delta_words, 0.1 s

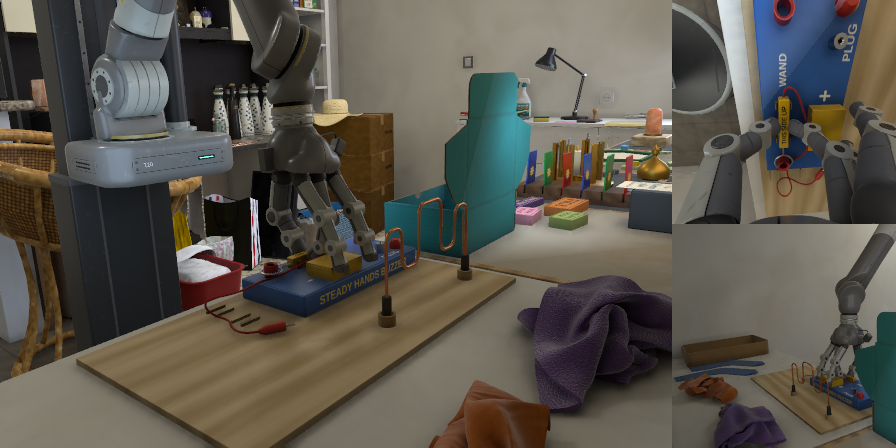R -52 236 801, 6 100 -5, 73 -8 -68, 6, tips 0 -16 175, 30 94 177, 0 14 177, -30 94 176. Base. Camera 1098, -1 25 97, 100 3 0

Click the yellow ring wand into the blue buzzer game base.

R down 14 tipaway 0 close 6t500532482i500500500m500451466r500500500 B500500500
